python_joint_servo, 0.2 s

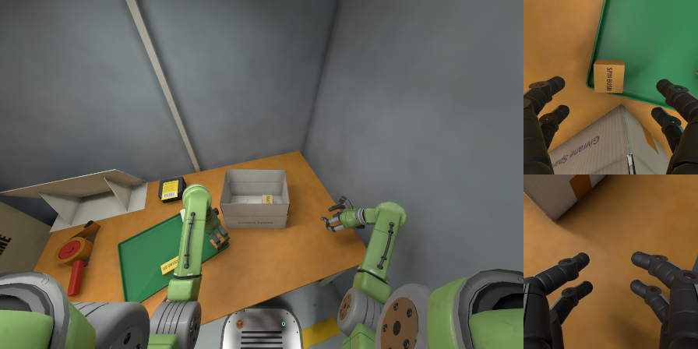R joints 34 -31 75 54 70 -111 49, 483 -301 116, 40 41 -82, 71 -71 0, 45, tips 19 -30 146, 18 31 147, -18 31 147, -18 -30 147. L joints 0 -29 60 82 61 -148 -70, 413 197 115, 0 0 -100, 66 75 0, 100, tips 18 58 147, 18 -58 147, -18 -58 147, -18 58 147. Torso joints 748. Base. Head 0 48. Camera 111 -1 813, 67 0 -74, 0 -100 0
right.servo_j([0.600, -0.542, 1.313, 0.942, 1.227, -1.929, 0.858])
right.gripper.move(0.045)
right.move_thumb(0.019, -0.030, 0.146)
right.move_index(0.018, 0.031, 0.147)
right.move_middle(-0.018, 0.031, 0.147)
right.move_ring(-0.018, -0.030, 0.147)
left.servo_j([-0.001, -0.502, 1.047, 1.424, 1.057, -2.590, -1.230])
left.gripper.move(0.100)
left.move_thumb(0.018, 0.058, 0.147)
left.move_index(0.018, -0.058, 0.147)
left.move_middle(-0.018, -0.058, 0.147)
left.move_ring(-0.018, 0.058, 0.147)
torso.move(0.748)
base.move(0.000, 0.000, 0.000)
head.move(-0.002, 0.837)

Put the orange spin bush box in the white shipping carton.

right.move_index(0.018, 0.031, 0.146)
right.move_ring(-0.018, -0.031, 0.147)
left.servo_j([-0.002, -0.485, 0.998, 1.437, 1.023, -2.549, -1.262])
left.gripper.move(0.087)
left.move_thumb(0.018, 0.049, 0.147)
left.move_index(0.018, -0.049, 0.147)
left.move_middle(-0.018, -0.049, 0.147)
left.move_ring(-0.018, 0.049, 0.147)
